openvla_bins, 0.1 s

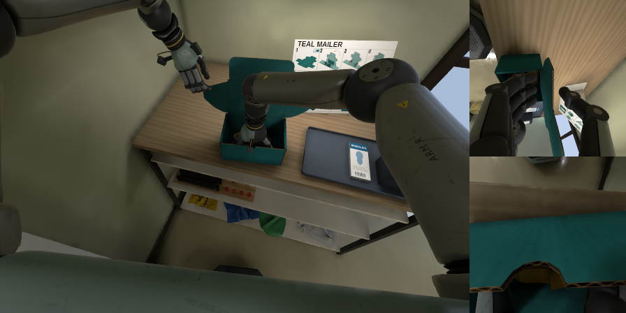R 69 -27 795, 1 55 83, -99 -10 8, 126, tips 0 -79 143, 23 72 147, 0 80 143, -23 70 148. L -103 -255 672, 39 41 83, 15 -91 38, 36, tips 0 28 145, 23 -26 147, 0 -26 147, -23 -26 147. Base. Head 6 54. Camera 1483, 0 -58 -82

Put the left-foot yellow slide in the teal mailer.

128 128 128 128 128 128 255 128 128 128 128 128 128 128 128 128 128 128 128 128 128 128 128 128 128 73 128 128 128 128 128 128 128 128 128 128 128 128 128 128 128 128 128
